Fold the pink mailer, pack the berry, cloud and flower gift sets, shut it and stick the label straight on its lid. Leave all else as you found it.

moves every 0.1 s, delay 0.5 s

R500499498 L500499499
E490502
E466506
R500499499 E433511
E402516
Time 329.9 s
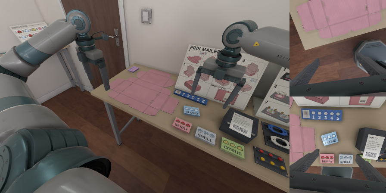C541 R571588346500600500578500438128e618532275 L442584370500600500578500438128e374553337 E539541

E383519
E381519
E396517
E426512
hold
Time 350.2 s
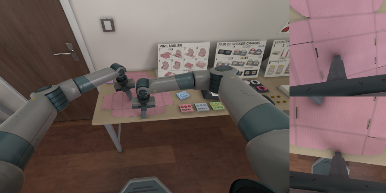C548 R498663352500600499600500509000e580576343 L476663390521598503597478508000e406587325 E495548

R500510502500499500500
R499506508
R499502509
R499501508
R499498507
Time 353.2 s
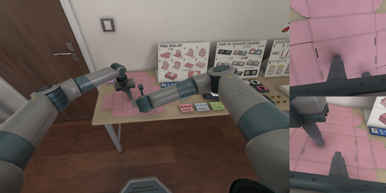C548 R496654379494574567600500509000e580576343 L476663390521598502597479509000e407587325 E495548

R503486470e501495501
R504484464499500500500e500494501
R506478460494500499500e502484503
R510470462489500499510e510475503
R524464476484500499507e531466499
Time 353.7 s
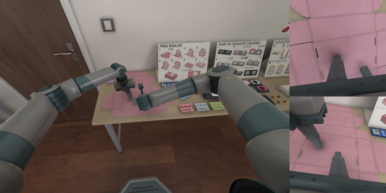C548 R496655381493574567600500509000e579576343 L476663390521598502597479509000e407587325 E495548

R540464491481500501524e553459492
R554472500480499502500e569461483
R563482501480499503523e578469474
R566495499480499503500
R567506496480499503512
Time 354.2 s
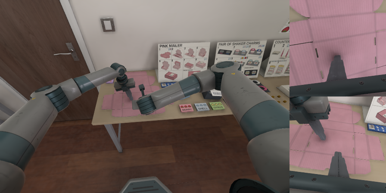C548 R498646367494578562600501510010e581572344 L476663390521598502597478509000e407587325 E495548

R565518494481499503500
R559525493482499503500
R542521494487500503500
R523513497492500502500
hold
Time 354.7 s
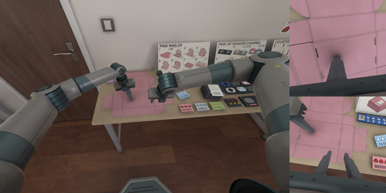C548 R520638365491592539599505510056e606559337 L476663390521598502597479509000e406587325 E495548

hold
hold
hold
hold
hold
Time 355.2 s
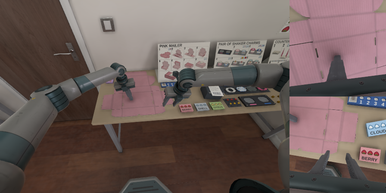C548 R538645363487597520599511510057e625559325 L475663390521598502597479508000e406587325 E495548

R499501501
R499501502
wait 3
R481505495497500498476
R462510489494500496460
R446514484492499495468e443507536
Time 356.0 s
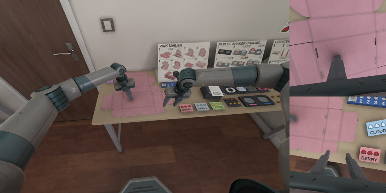C548 R539646363487597520599511509057e625559325 L476663390521598502597479509000e406587325 E495548

R440516482492499494484e434508537
R440518481491499494500
R440520481491499494500
R442524481491499495500
R444525482492499495500
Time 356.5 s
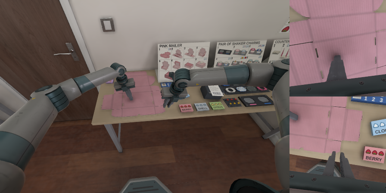C548 R532647362489598516599509509010e620560328 L475663390521598502597479508000e406587325 E495548

R456522486
R469517490497500498500
R483515496
R492515499499500500500
R497513502
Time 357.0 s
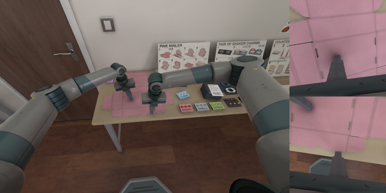C548 R509655354497600504600502510000e594565341 L476663390521598502597479509000e406587325 E495548

R499509503
R500505504
R500504506
R499504509 L500518496
R499504512 L501519495
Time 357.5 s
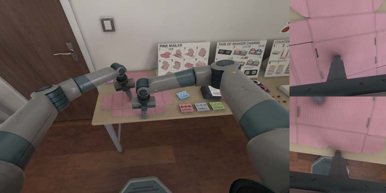C548 R499662351500600500600500510000e580570344 L476663390521598502597479508000e407587325 E495548

R499504510 L501519494
hold
hold
hold
R499503510 L501521492
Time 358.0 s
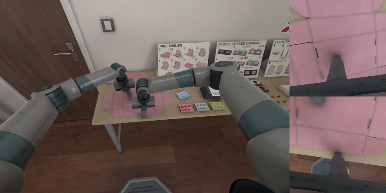C548 R498663353500600499600500510000e579572344 L476663390521598502597479508000e406587325 E495548

R499502511 L501522491
R499499511
R499495511
R499491511
R498487511
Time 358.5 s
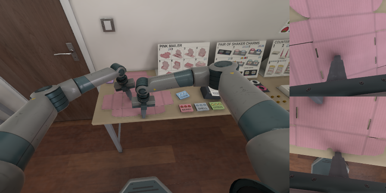C548 R498663353500600498599500510000e578572345 L476663391521598503597479508000e406587325 E495548

R499501499500500500500 L500501500500500500510
L500500500500500500505
hold
L500501501500500499500
hold
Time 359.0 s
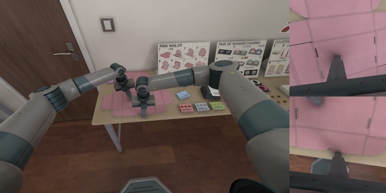C548 R499662353501600497600499510000e578571344 L476662390521598504597478509000e405587324 E495548

R502497501500500501500 L500499501
R504483508500500503500 L500493500
R507472519500499505500 L500488500
R512473536500499507500 L498487500501499500500
R517482550501499507500 L496490500500498500500
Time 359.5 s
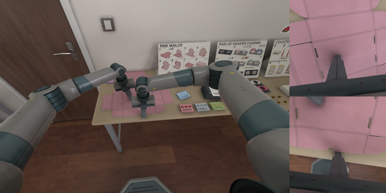C548 R498663352501600497599499510000e578571344 L476662389521598503597478509000e405587324 E495548

R519491558501499508500 L494494501
R520495563501499508500 L493497502499497500500
R520496564501499508500 L493497503
R520499564501499508500 L493497502499497500500
R518506558501499508500
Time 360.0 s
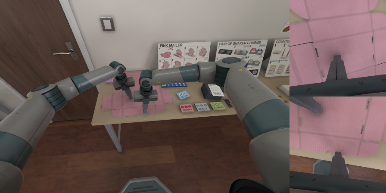C548 R501656359496600497599505511000e583568343 L475659389521598504597478509000e404586323 E495548

R516513549501499507500
R510513532
R506509516501500503500
R502503506
hold
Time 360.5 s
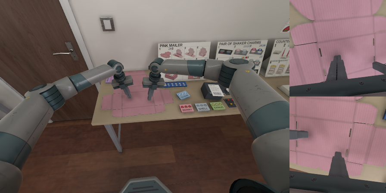C548 R508654384485599497598515512000e588568341 L473658390521598503597478513000e403585323 E495548

hold
hold
hold
hold
R500499497 L501500499
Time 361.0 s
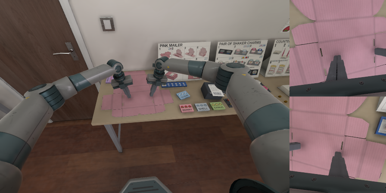C548 R512658395479598497597521513000e587572340 L472658390521598503597478513000e403585323 E495548

R500498497
hold
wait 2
R499506498 L500506498
R498513498 L500512497
R498516498 L500515497
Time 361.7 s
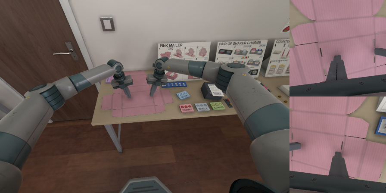C548 R512658395479598497597521513000e588572340 L472658390521598503597478513000e403585323 E495548

R499514499 L500513498
R500509496 L500509496
R500505492 L500505492500501500500
R501505487500501500500 L500505488
R501505482 L501505484
R501505479 L501505482499502500500
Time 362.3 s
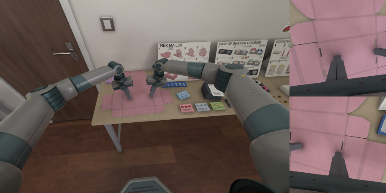C548 R511661394479598497597521513000e587574340 L473661390521598503597479513000e404586322 E495548

R501505477499501500500 L502505480
R501506476499502500500 L502505479e493503496
R501505475 L502505478499501500500
R501506476e509499497 L502505479499502500500
R501505477498501500500e508500497 L502506479
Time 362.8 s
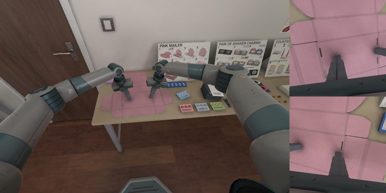C548 R511662393479598499597521512000e588574340 L472662388521598504597478512000e402587322 E495548

R501505479499501500500 L501506482
R501505482 L501505484
R500505486499501500500 L501505488
R500504491
R500495493
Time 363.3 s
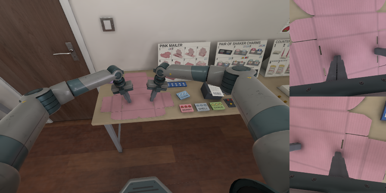C548 R512662386479598499597521511000e593574339 L473662382521598504597479510000e398588320 E495548

R499484492500500500500
R493474479506500498500
R487469463513501496500
R481474446519502494500
R478482437522502494500
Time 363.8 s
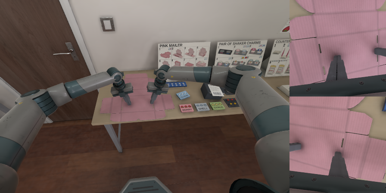C548 R512662381479598500597521509000e596573338 L473662377521598504597479509000e396588319 E495548

R476491433524502494500
R476498432524502494500
R479509433524502494500
R483518437523502494500
R489519451517502496500
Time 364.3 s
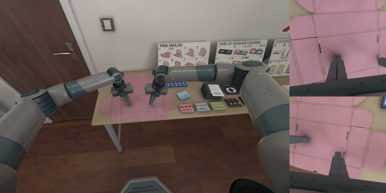C548 R509654370483598510598516510000e599568338 L473662377521598503597479509000e396588318 E495548

R493515467
R498509483505501500500
hold
R500502496
hold
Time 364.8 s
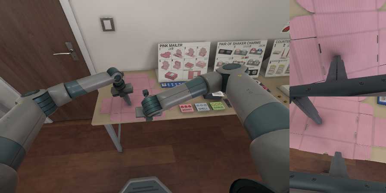C548 R501655344493591542599503511000e584575341 L473662377521598503597479509000e396588319 E495548

hold
hold
hold
hold
R501499500
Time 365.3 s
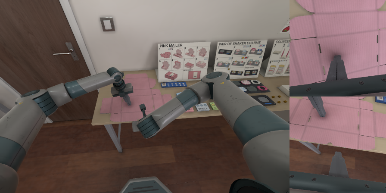C548 R500659336494586550600501510000e576583341 L473662377521598503597479509000e396588319 E495548

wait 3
R498508504500501500500 L500499497499501500500
R496516508500502500500 L501494498499502500500
R496521511 L503493505
R497520512 L506494512
R499516512 L506499512
R500511511 L505506508
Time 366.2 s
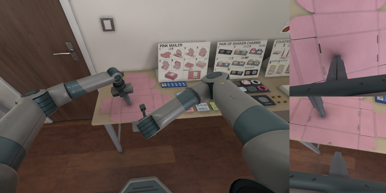C548 R500659336495586550600501510000e576583341 L473662377521598503597479509000e396588319 E495548

R500505510 L502512503
R499501507 L501514501
R499499505 L501514499
R500498504 L501513498
R500496503 L501513497
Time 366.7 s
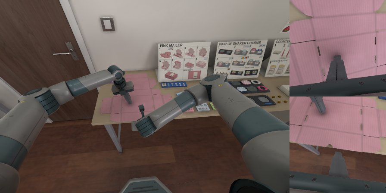C548 R498666340496587550600500508000e576586339 L475661379521598502597479508000e399587320 E495548

R500494502
R500492501501500500500
R500491501502500500500
R500490502503500500500
R500490504503500500500
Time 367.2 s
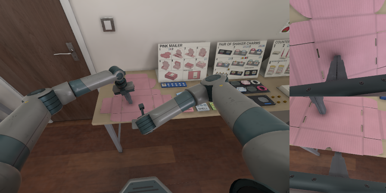C548 R498667344496586550600500508000e577586341 L475663381521598502597479508000e400589321 E495548

R500489506504500500500
R500487507505500501500
R500485509507500501500
R499484511507500501500
R499487509
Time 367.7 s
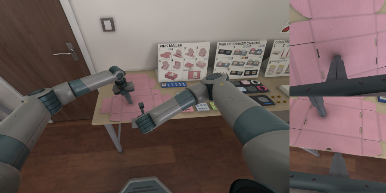C548 R498665344496586551600500508000e576584341 L475663381521598502597479508000e400589321 E495548

hold
R499496505502500500500
hold
hold
hold
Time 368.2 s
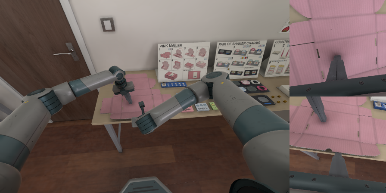C548 R498660346495582556600500508000e576582342 L475663381521598503597479508000e400589321 E495548

R500492508503500500500
R501486513505499501500
R500483518506499501500
R500483520506500501500 L501513495
R499486522507500500500
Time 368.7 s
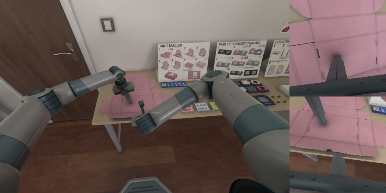C548 R498659347495581558600500508000e576582342 L475663381521598503597479508000e400589321 E495548

R499488525507500500500
R498491528
R498495530
R498500532
R498504533
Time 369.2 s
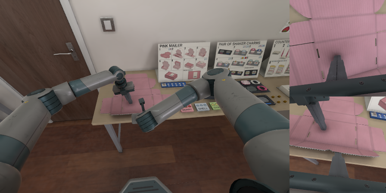C548 R498654351494578562600500509000e576579343 L475663381521598503597479508000e400589321 E495548

R498508532
R498511530
R499512525
R499510521 L501513496
R500507514
